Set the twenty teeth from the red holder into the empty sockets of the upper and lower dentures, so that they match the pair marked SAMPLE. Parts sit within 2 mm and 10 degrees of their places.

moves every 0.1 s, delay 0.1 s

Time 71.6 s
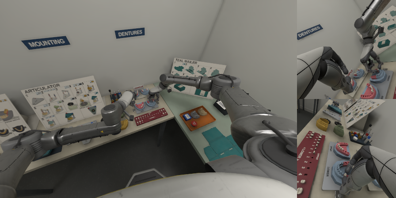C548 R512662389498599486400499503004t517535622i519564623m507547576r489545567e590578337 L477626360517586549472552419000t518461622i519437624m507453580r489457571e380604280 E488548

R501489498500502500500m500500502r500499503
R506486494500510500500m500500502r500500502
R512487488501519500500m499500502
R518492482501525500500m499500502r500500501e536478488
R521497478500527500500
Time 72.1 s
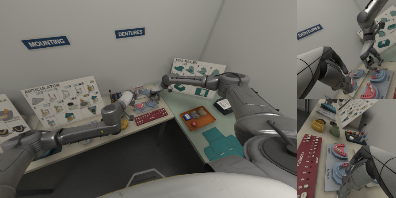C548 R515657386496599488402499522004t517536622i519566623m507547579r489544571e602570333 L477626360517586549472552419000t518461622i519437624m507453580r489457571e381604280 E488548

R521499475500528501500e537497477
R519500473500528501500e539525465
R520500472500529501500
R524502472500532501500
R527504471500536501500
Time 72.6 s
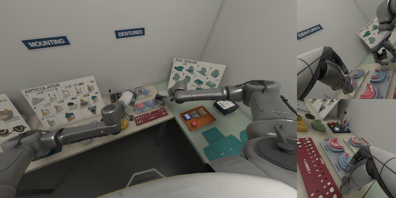C548 R525656373490599491426499567004t517536622i519566623m506547580r489543571e622580314 L477626360517586549472552419000t518461622i519437624m507453580r489457571e380604280 E488548

R524511474500535500500
R519519480501531500500
R511521488501521500500
R505517494500510499500
R502510498
